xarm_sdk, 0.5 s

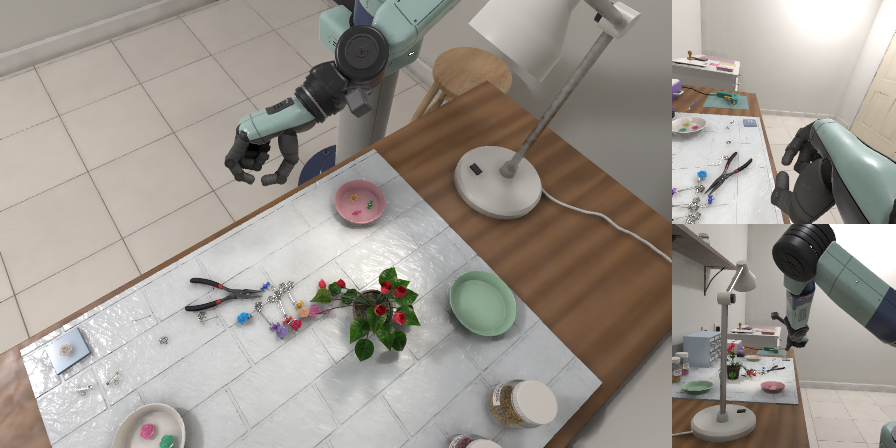R 340 -532 137, 27 -50 -82, -47 -81 34, 1, tips 18 35 107, 19 59 108, 6 43 74, -10 40 66, -21 39 60. Camera 660 -637 606, -37 31 -88, 59 81 4
arm.set_servo_cartesian([339.5, -531.6, 136.8, 157.2, -27.0, -19.2])
arm.set_gripper_position(11)
arm.move_thumb(17.5, 34.8, 106.9)
arm.move_index(18.7, 58.6, 108.1)
arm.move_middle(6.3, 43.5, 74.2)
arm.move_ring(-9.8, 40.3, 66.3)
arm.move_little(-21.5, 39.3, 59.8)

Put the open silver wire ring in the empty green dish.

arm.set_servo_cartesian([385.4, -549.6, 122.1, 141.7, -18.4, 6.6])
arm.move_thumb(17.5, 34.9, 106.8)
arm.move_index(18.7, 58.7, 108.2)
arm.move_middle(6.3, 43.4, 74.3)
arm.move_ring(-9.9, 40.3, 66.3)
arm.move_little(-21.1, 39.5, 59.9)
